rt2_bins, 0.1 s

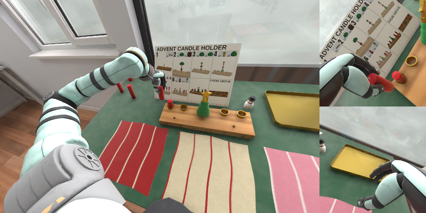R 611 -276 167, -1 34 -94, 100 3 0, 49, tips 13 8 105, 18 70 105, 3 70 105. L 486 364 171, 0 1 -100, -99 -11 0, 19, tips 13 -23 104, 18 -54 105, 3 -54 105. Base. Head 40 36. Camera 185 57 510, 46 52 -72, 62 -77 -15

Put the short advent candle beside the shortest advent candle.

0 128 128 128 128 128 128 98 128 128 128 128 128 128 128 128 128 136 114 124 128 128 125 243 128 128 128 128 128 128 128 128 128 128 128 128 128 128
